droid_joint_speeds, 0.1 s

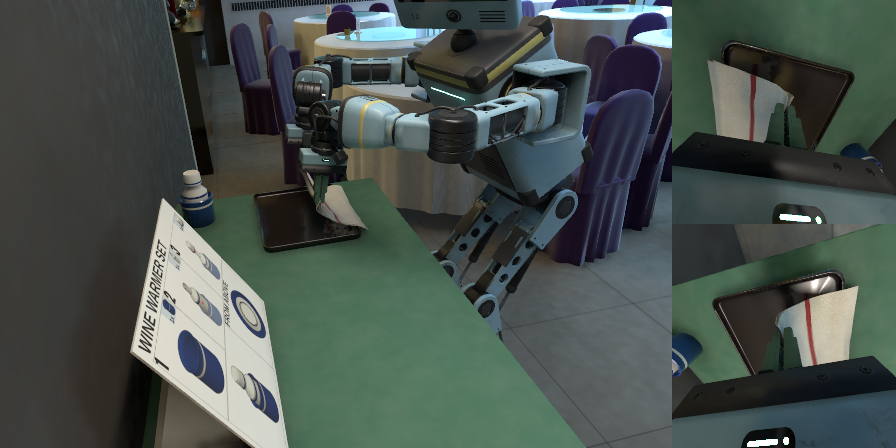R joints 122 30 -91 95 -96 87 -17, 563 -129 103, 15 -2 -99, -98 13 -15, 3. L joints 120 24 -89 86 82 -85 145, 595 96 103, 17 -2 -98, 98 -12 17, 3. Torso joints 368. Base. Camera 944 1203 621, -30 -84 -46, -93 36 -6

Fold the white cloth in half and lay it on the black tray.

[-0.17, -0.10, -0.13, -0.31, -0.42, -0.34, -0.14, 0.96, -0.19, -0.20, -0.06, -0.45, -0.38, 0.37, -0.18, 1.00, 0.000, 0.000, 0.000, 0.00]
